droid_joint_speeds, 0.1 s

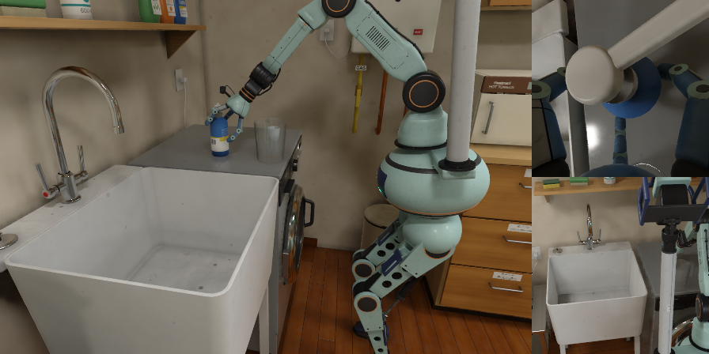R joints 8 33 98 79 17 53, 658 -29 957, 63 18 -76, -49 -66 -57, 98, tips 0 -57 147, 50 28 147, -49 28 147. Torso joints 277. Camera 217 1165 1290, 20 -90 -39, -98 -21 0

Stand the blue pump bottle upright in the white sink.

[0.00, 0.00, 0.00, 0.00, 0.00, 0.00, 0.32, 0.000, -0.044, 0.000, 0.000, 0.000, 0.000, 0.018, -0.010, 0.000, 0.000]
